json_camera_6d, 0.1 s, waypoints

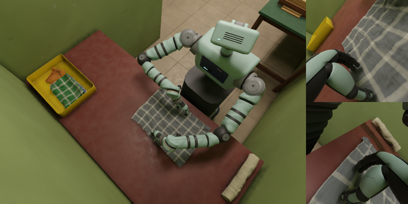R 200 56 1231, -1 40 92, 74 62 -27, 56, tips 13 5 104, 18 73 105, 3 74 105. L 33 225 1155, -1 40 91, 74 62 -26, 56, tips 13 -5 104, 18 -74 105, 3 -73 105. Base. Camera 1178, 1 -40 -91
{"right": {"position": [0.200, 0.056, 1.231], "rotation": [0.673, -0.675, 0.302, 0.740, 0.618, -0.266], "gripper": 0.056, "thumb": [0.013, 0.005, 0.104], "index": [0.018, 0.073, 0.105], "middle": [0.003, 0.074, 0.105]}, "left": {"position": [0.033, 0.225, 1.155], "rotation": [0.673, -0.673, 0.306, 0.739, 0.619, -0.265], "gripper": 0.056, "thumb": [0.013, -0.005, 0.104], "index": [0.018, -0.074, 0.105], "middle": [0.003, -0.073, 0.105]}, "base": [0.000, 0.000, 0.000]}

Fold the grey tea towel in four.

{"right": {"position": [0.198, 0.061, 1.243], "rotation": [0.673, -0.675, 0.302, 0.739, 0.618, -0.266], "gripper": 0.055, "thumb": [0.013, 0.005, 0.104], "index": [0.018, 0.073, 0.105], "middle": [0.003, 0.074, 0.105]}, "left": {"position": [0.030, 0.228, 1.167], "rotation": [0.673, -0.673, 0.306, 0.739, 0.619, -0.265], "gripper": 0.055, "thumb": [0.013, -0.005, 0.104], "index": [0.018, -0.074, 0.105], "middle": [0.004, -0.073, 0.105]}, "base": [0.000, 0.000, 0.000]}
